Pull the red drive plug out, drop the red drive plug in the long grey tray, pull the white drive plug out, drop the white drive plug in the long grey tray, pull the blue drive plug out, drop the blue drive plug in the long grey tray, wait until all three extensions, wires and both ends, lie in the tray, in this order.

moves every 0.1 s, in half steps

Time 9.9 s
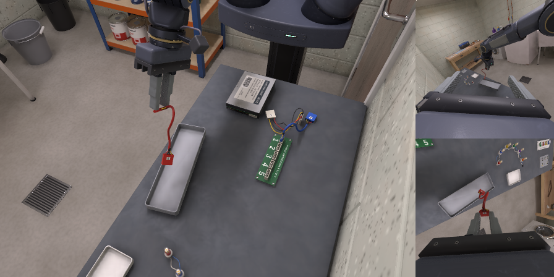C554 R466615355475588459442453433019e509547450 L553562405411518457467543584110e620522502

hold
R500498502
hold
hold
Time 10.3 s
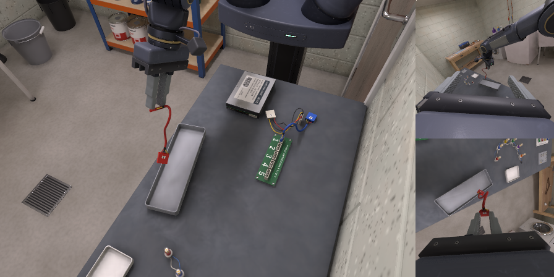C554 R465615355473587460443452434019e510548450 L553562405411518457467543584110e620522502

hold
hold
hold
hold
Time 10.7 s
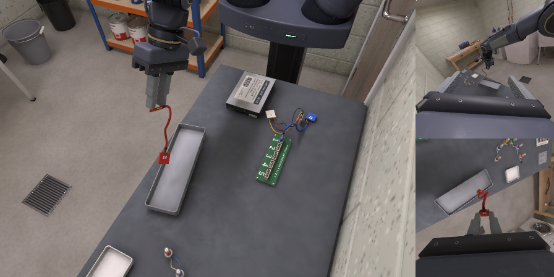C554 R465615355473588460443452434019e510548450 L553562405411518457467543584110e620522502

hold
hold
R500502502
R500518504
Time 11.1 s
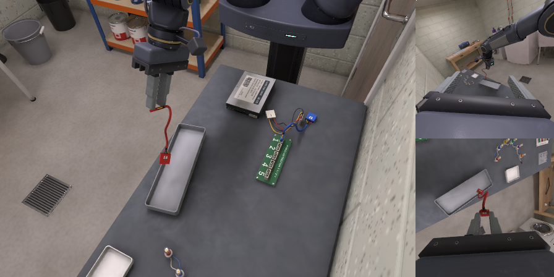C554 R465616355473588460443452434019e510548449 L553562405411518457467543584110e620522502

R500536504
R500556506
R500570508
R504572516
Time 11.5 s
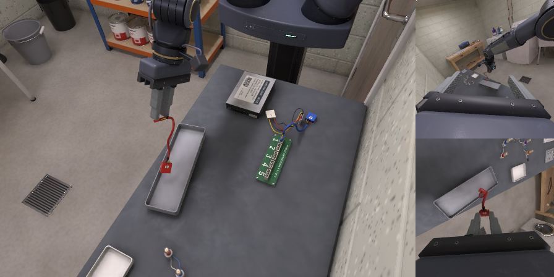C554 R465627356473588460443452434019e510550447 L553562405411518457467543584110e620522502

R512566526
R521558538
R523550544
R523546544
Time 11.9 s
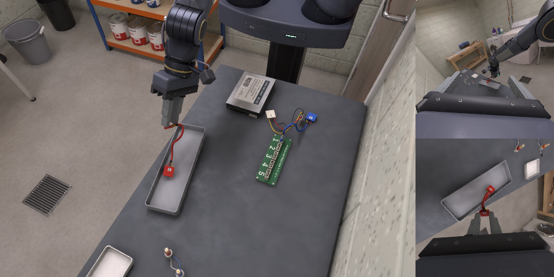C554 R468640362473587459443452434019e513550448 L553562405411518457467543584110e620522502

R519542536
R514538528
R508536524502500500500
R504530518
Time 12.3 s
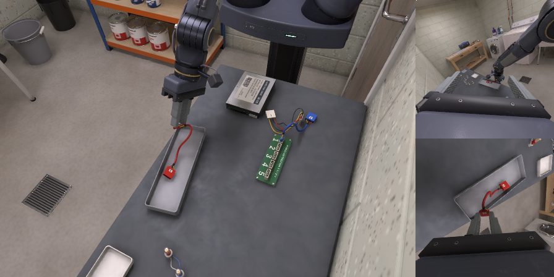C554 R472649368473588460443452434019e515550448 L553562405411518457467543584110e620522502

R502526516
R502516510
hold
hold
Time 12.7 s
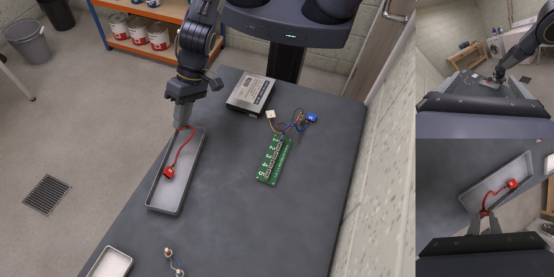C554 R472653370473588460443452433019e515551447 L553562405411518457467543584110e620522502

hold
hold
hold
hold
